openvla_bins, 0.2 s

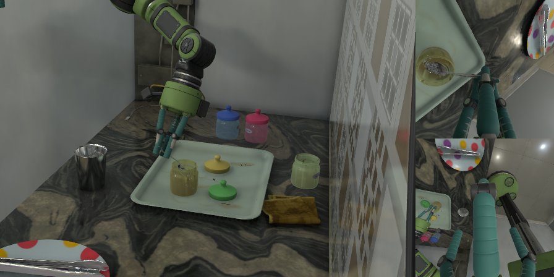R -391 -207 860, -5 92 38, -84 17 -52, 102. L -96 27 1154, -32 95 -4, -10 -8 -99, 14. Camera 594, 5 -92 -38

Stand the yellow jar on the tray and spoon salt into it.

128 128 128 128 128 128 255 133 124 133 109 121 142 0
